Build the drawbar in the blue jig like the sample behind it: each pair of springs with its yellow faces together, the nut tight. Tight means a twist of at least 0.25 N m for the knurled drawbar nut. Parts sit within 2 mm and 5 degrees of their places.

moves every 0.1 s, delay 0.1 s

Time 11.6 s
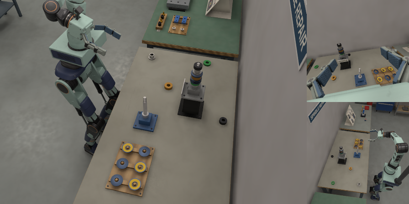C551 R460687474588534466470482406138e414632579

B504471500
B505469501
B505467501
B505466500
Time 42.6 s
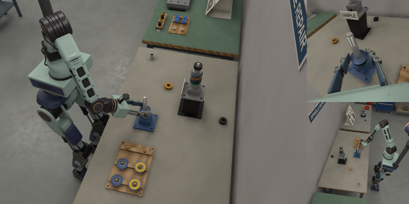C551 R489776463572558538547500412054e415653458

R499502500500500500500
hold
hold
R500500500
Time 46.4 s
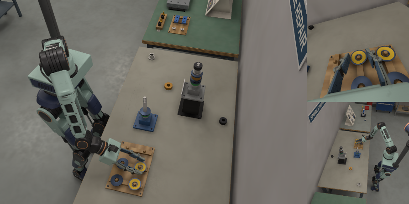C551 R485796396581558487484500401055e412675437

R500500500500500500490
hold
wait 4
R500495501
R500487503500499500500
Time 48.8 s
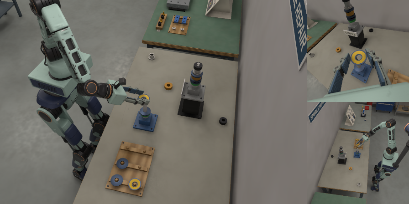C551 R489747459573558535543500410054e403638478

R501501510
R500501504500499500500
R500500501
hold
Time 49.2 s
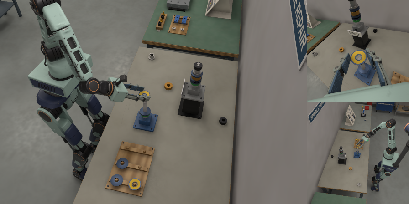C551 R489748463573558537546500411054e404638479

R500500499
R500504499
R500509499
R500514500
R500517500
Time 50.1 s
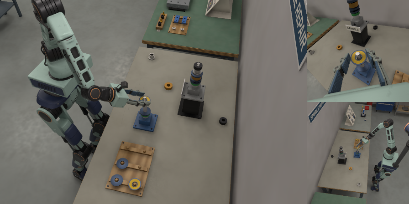C551 R489758463573558538546500411054e408642471

R499532500
R499531499
R499524500
R499514500500500500517
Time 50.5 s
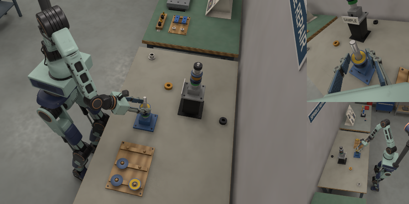C551 R489772463573558538546500411054e413650461

R499506499
R499502499
R500501500
hold
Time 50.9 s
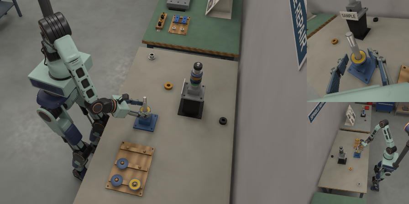C551 R489776462573557538546500411072e414653458

hold
hold
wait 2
R490499495
R480499489500501500500
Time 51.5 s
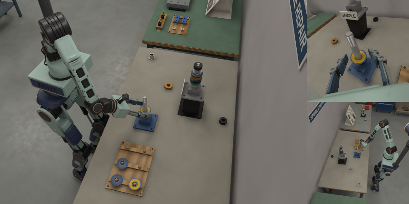C551 R489776463573558538546500411072e414653458

R472499477501504500500
R468501466501507500500
R471505457501512499500
R477510452501515499500
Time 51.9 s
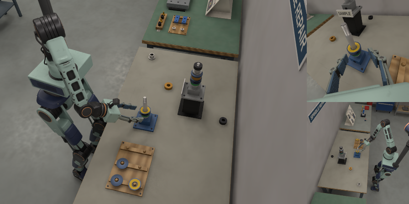C551 R478776453575557534541501409071e408653455

R481512450501516500500
R483513449500517501500
R482514449500518501500
R482514449499519501500
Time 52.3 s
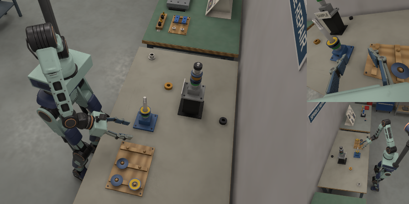C551 R469781431581557516518502402071e403658448

R483513450499519501500
R484512452499518502500
R488511462499514501500
R492508474499510501500
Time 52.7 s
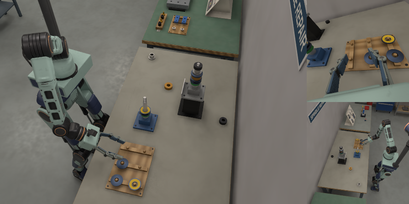C551 R462787409581558493490501400071e400662443

R496504486
hold
hold
R501500501
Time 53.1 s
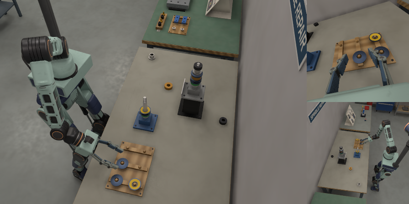C551 R460789402580559485482501402071e399664441

hold
hold
R504504499
R508509498
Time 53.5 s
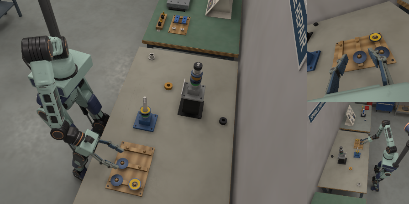C551 R460789402579559485481500402072e399664441

R510514498
R508516498
R504512499
R501508500499501500460
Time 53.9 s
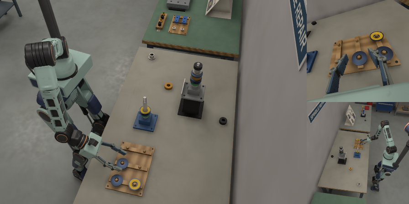C551 R463794401580559486482500402072e402669438

R500504500499500500460
R500502500500500500460
R500500499500500500460
R500500500500500500490
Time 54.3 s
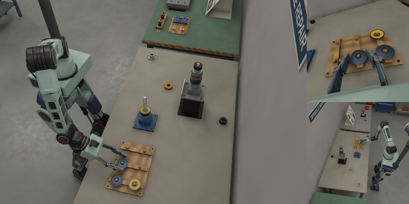C551 R464797401580559485482500402055e402671437

R500500500500500500490
R500500500500500500490
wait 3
R500494500
R501487502500499500500
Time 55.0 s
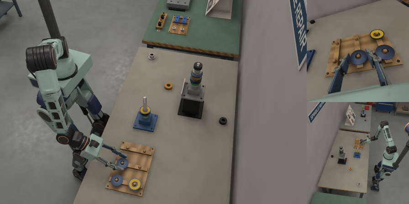C551 R464797401580559485482500402054e402671437

R503476509500496500500
R507468517500492501500
R511464526500488501500
R515463533500485501500
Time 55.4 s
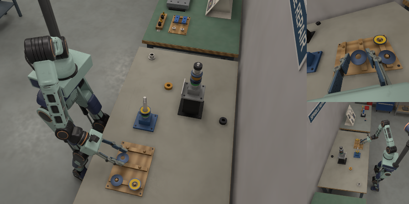C551 R465787405580559489487499401054e402663443

R516463537501484501500
R517463539501484501500
R517464539500484500500
R517465539500485499500
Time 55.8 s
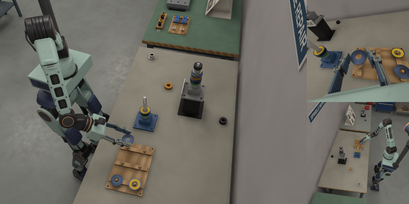C551 R472771420579561508510500400054e403651456

R518467540501486499500
R519467541501487499500
R519471543501488499500
R518475545501490499500
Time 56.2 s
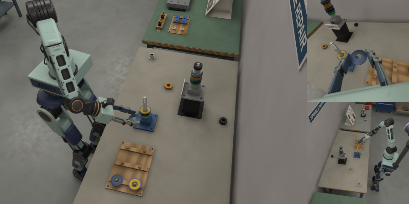C551 R479756438576560524530499405054e403642468

R518484544501492499500
R517492542501493499500
R514498532501495499500
R509500521500497499500
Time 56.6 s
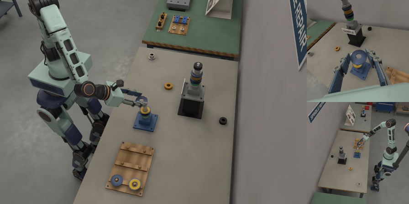C551 R487748457573559534542500409054e403638478

R503501510
hold
R500500499
hold
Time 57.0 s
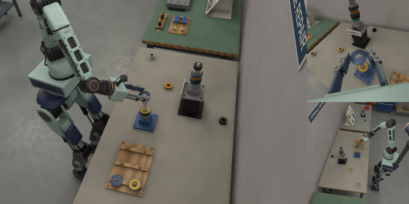C551 R489748463573559536545500410054e404638479

hold
hold
R500503500
R500508501
R500513501
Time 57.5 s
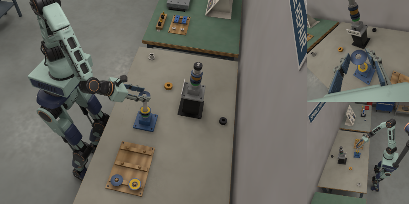C551 R489749463573559536545500411054e404638479

R500516500
R500517499
R500517499
R500515500
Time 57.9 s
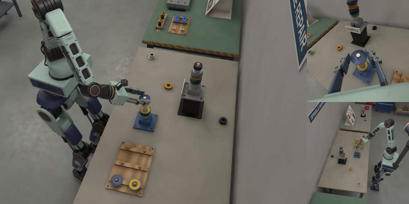C551 R489755463573558536545500411054e407641474

R500514500
R500518500
R500522500
R500525500
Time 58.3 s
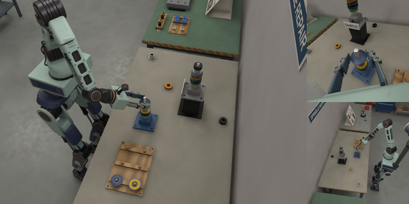C551 R489763463573559536545500411054e410644469

R500525499
R500520500
R500512500500500500517
R499505500
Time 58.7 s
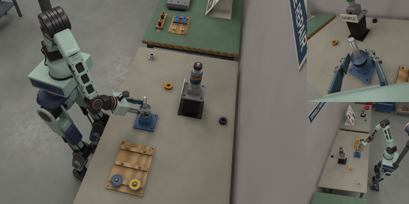C551 R489773463573558536545500411054e414651461

R499502499
R500502500
hold
hold
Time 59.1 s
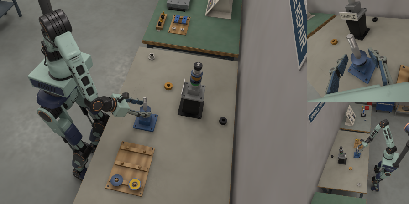C551 R489775463573558536545500411072e414652460

hold
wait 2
R492499496
R482497493
R469494496501498501500
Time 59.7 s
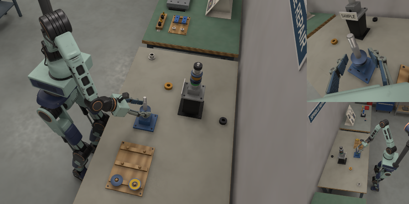C551 R488775462573559536545500411072e414652460

R463491505502496501500
R468490522502495502500
R479490538502494503500
R496494548502494503500
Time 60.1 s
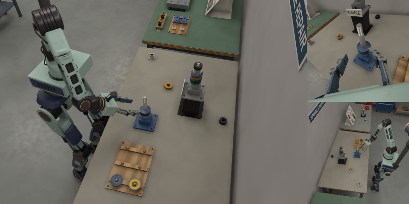C551 R474771465570559540548502413072e408647463

R511499550501496503500
R523505549500497503500
R530509544500498503500
R535512539e523507502
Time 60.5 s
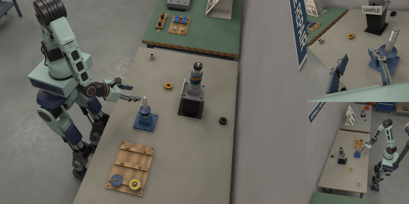C551 R477770486565562545554505416072e410643471

R538514536499500501500e526511500
R538516534499501500500
R540518535499502499500
R540520532499502498500
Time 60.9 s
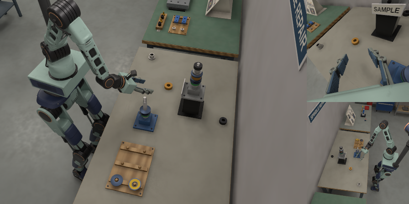C551 R493777503563563545554506416072e422648472

R539522531499501497500
R539523530499501496500
R536523528499501495500
R527519521500501495500
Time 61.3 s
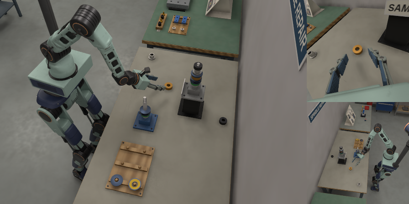C551 R510786517566562544553503415072e440659475

R518514513500501495500
R509507505
hold
hold
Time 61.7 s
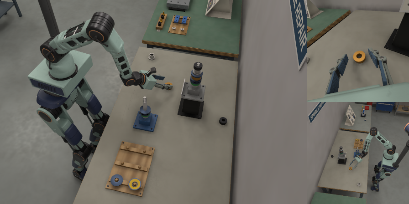C551 R518793524569558543553500415072e450667478

hold
R505508504
R510516507500500500496
R508517506
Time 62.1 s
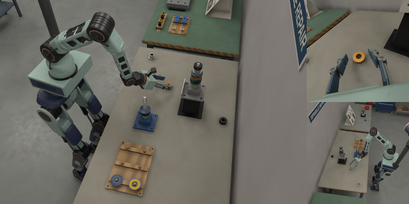C551 R519794524570558543552500415072e451668479

R504513502500500500460
R501508500500500500460
R500504500500500500460
R500501500500500500460
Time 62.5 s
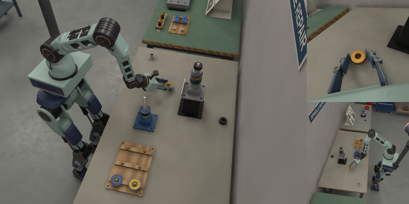C551 R521800526569558543553500415050e455674479

R500500500500500500490
R500500500500500500490
R500500500500500500490
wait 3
R498493498
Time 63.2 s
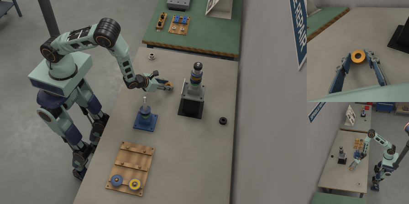C551 R521800526570558543553500415047e455674479

R495484494
R490473485500501499500
R484465476500502498500
R480462470500502498500
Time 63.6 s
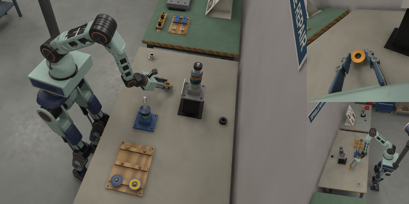C551 R519794522570558542552500414047e450668478

R479462467
R479463467500500499500
R480462466
R481462466
